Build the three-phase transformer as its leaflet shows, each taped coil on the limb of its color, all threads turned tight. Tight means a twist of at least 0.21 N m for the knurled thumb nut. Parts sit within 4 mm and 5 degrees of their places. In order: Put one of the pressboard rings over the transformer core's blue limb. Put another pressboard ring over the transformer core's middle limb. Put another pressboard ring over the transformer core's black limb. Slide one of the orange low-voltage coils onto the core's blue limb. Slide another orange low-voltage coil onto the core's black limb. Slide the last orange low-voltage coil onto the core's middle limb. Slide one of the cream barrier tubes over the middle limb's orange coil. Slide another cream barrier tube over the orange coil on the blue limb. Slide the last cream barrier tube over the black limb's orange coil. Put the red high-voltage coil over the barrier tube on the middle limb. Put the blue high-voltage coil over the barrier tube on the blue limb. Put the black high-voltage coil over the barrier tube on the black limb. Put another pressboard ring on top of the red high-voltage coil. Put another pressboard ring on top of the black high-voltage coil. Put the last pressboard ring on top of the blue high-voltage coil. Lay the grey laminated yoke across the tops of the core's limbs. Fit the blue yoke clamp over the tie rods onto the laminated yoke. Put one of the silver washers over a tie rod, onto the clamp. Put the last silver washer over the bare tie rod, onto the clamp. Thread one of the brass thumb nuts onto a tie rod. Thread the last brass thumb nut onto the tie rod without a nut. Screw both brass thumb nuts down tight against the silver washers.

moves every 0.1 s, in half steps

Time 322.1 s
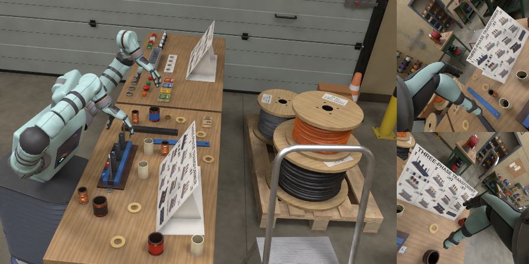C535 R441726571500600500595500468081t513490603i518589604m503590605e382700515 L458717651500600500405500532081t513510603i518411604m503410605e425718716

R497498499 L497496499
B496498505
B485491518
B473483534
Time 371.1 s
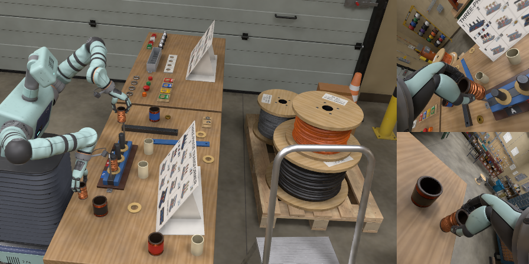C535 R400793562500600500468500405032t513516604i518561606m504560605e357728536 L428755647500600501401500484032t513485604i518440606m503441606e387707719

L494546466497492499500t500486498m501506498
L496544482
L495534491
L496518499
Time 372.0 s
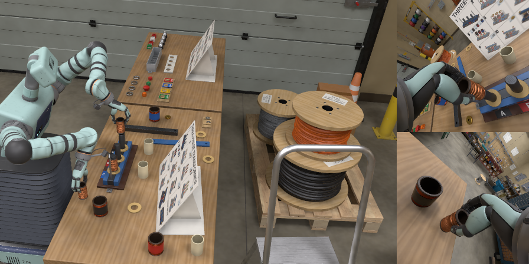C535 R400793562500600500468500405032t513516604i518561606m504560605e357728536 L428765643500600500402500481032t512486605i518440606m504442605e390710712

R499494504
L496494501
Lt501484497i500509498m500505498
Rt502514497i499489497
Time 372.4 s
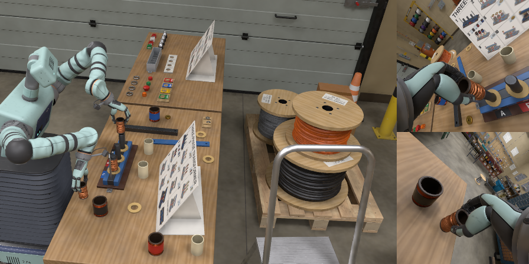C535 R400793562500600500468499405032t513516604i518561606m504560605e357728536 L428765643500600500402500480032t512486605i518440606m503442605e390709712

hold
hold
L499502503
L500508500
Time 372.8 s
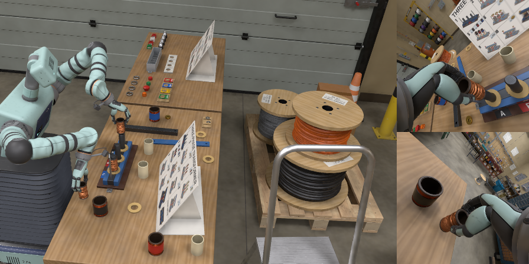C535 R400793562500600500468500405032t513515604i518560605m504559605e357728536 L428766643500600500402500480032t512485605i518440606m503442605e390710712

L498514501
L497520503
L497520503
L499522503
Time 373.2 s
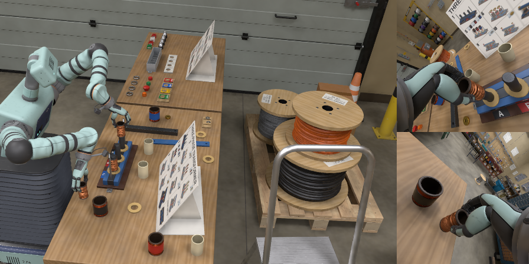C535 R400793562500600500468500405032t513515604i518560605m504559605e357728536 L428771643500600501402500481032t512485605i518440606m503442605e391711711

L496534501
L496546501
L497554503
L496556501
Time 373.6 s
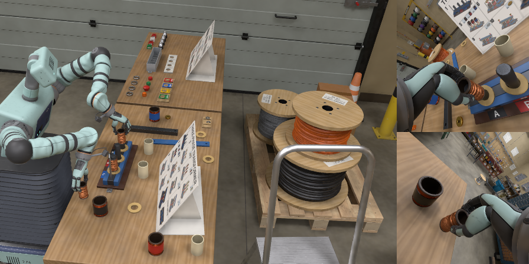C535 R400793563500600500468499405032t513515604i518560605m504559605e357728536 L428782643500600501402500480032t511485605i518440606m503441605e394716710

L498546501t503485497
L497530499
L496512499
hold
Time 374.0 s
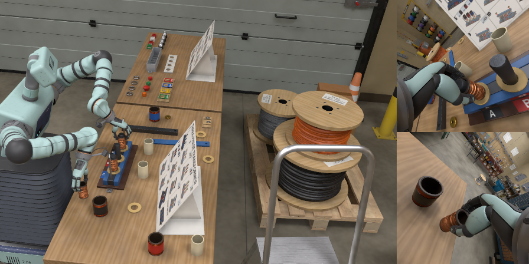C535 R400793563500600500468499405032t513515604i518560605m504559605e357728536 L428788643500600500402500480032t511485604i518440606m503441605e396719709

hold
hold
L498496501
Lt504486497
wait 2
Lt502491499i499506499m500504499
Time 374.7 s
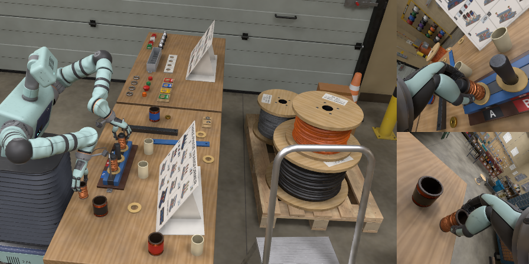C535 R400793562500600500468499405032t513515604i518560605m504559605e357728536 L428788643500600500402500480032t512485604i518440606m503441605e397719709

L497498499t500498500i500501500m500501500
Lt500501500i500499500m500499500
Lt500501500i500498500m500498500
L496498501t500502500i500498500m500498500
Lt501502500i500498500m500498500
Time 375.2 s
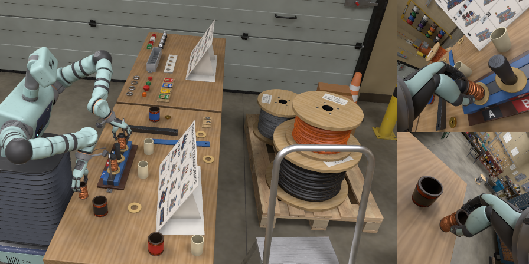C535 R400793562500600500468500405032t513515604i518560605m504559605e357728536 L428789643500600500402500480037t511487604i518438606m503438605e397719709

Lt501506500i500492500m500491500
Lt501511500i500487500m500486500
Lt501514500i500485500m501484500
Lt501509500
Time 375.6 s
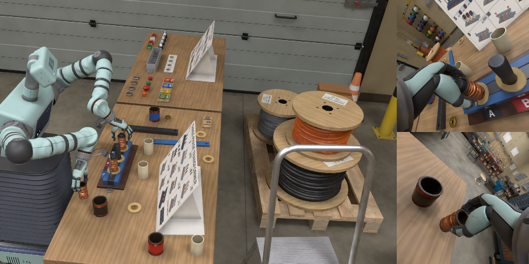C535 R400793562500600500468500405032t513515604i518560605m504559605e357728536 L428789643500600500402500480060t512498605i518425606m503425606e397719709

hold
hold
hold
hold
L499486503
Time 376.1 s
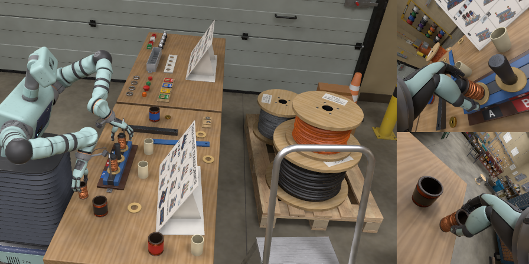C535 R400793562500600500468500405032t513515604i518560605m504559605e357728536 L428788643500600500402500480069t513502605i518420606m504420606e397719709

L501466504500504500500
R498490507500498500500 L504452505500508500500
R505482520500490500500 L508452506500514500500
R511472532500482500500 L513458508500520500500
